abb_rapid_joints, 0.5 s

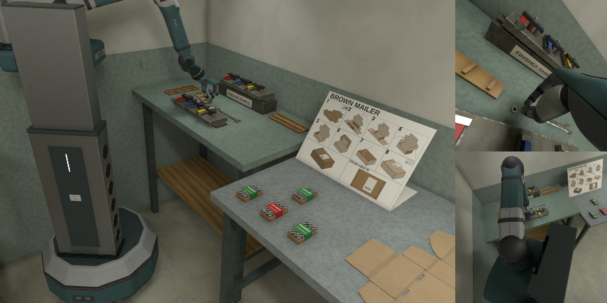R joints 68 62 100 -21 -2, 292 -534 896, 0 -4 -100, 40 -92 4, 0, tips 15 39 123, 17 53 124, 7 44 70. Torso joints 820. Base. Camera -1338 -636 1536, 87 0 -50, 3 -100 4
MoveAbsJ [67.9,62.4,99.9,-21.4,-1.6], vmax, fine, tool0;
g_MoveTo 0.0;
Set_thumb [15.3,38.8,123.4];
Set_index [16.5,53.1,124.5];
Set_middle [6.6,43.6,70.1];
Set_torso [819.7];
Set_base [0.0,0.0,0.0];

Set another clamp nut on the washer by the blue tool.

MoveAbsJ [67.6,63.7,99.1,-21.8,-1.8], vmax, fine, tool0;
Set_thumb [15.4,37.8,124.2];
Set_index [15.7,55.8,125.3];
Set_middle [6.6,43.7,74.0];
